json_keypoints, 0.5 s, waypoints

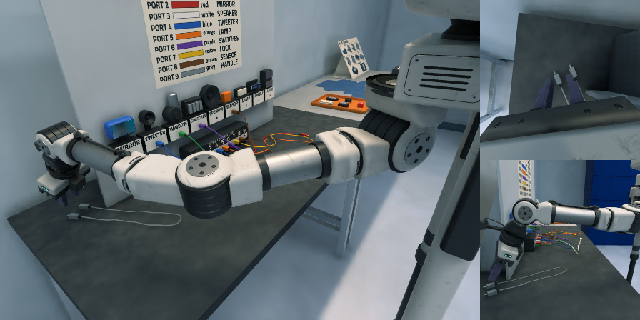R 916 370 75, 49 -1 -87, 29 -94 18, 27. Base. Camera 159 556 497, 56 -68 -47, -78 -62 -4
{"arm": {"points": [857.5, 371.9, 180.1, 909.5, 392.2, 71.3, 923.0, 348.1, 79.6]}, "base": [0.0, 0.0, 0.000]}

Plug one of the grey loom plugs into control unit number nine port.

{"arm": {"points": [856.5, 374.1, 124.7, 908.6, 394.7, 16.0, 922.2, 350.6, 24.2]}}
